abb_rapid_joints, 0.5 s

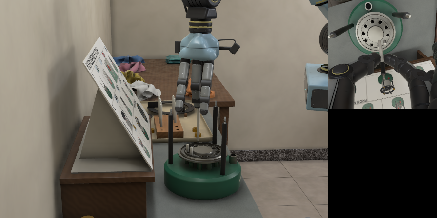R joints -17 27 39 110 -20 47 -26, 460 458 1052, 0 6 -100, -3 100 6, 3, tips 0 -15 175, 30 99 175, 0 12 177, -30 107 171. Torso joints 522. Base. Camera 240 1598 1369, 26 -92 -29, -96 -27 0
MoveAbsJ [-16.6,26.9,39.1,110.4,-19.7,47.4,-26.1], vmax, fine, tool0;
g_MoveTo 3.1;
Set_thumb [0.0,-14.7,175.2];
Set_index [30.3,99.0,175.1];
Set_middle [0.0,11.7,177.3];
Set_ring [-30.3,106.6,171.2];
Set_torso [521.8];
Set_base [0.0,0.0,0.0];

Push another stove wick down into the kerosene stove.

MoveAbsJ [-20.2,29.9,38.0,109.5,-21.7,45.2,-23.5], vmax, fine, tool0;
g_MoveTo 0.0;
Set_thumb [0.0,-8.3,172.7];
Set_index [30.3,98.8,175.2];
Set_middle [0.0,2.2,173.7];
Set_ring [-30.3,108.2,170.5];
Set_base [0.1,0.0,0.0];
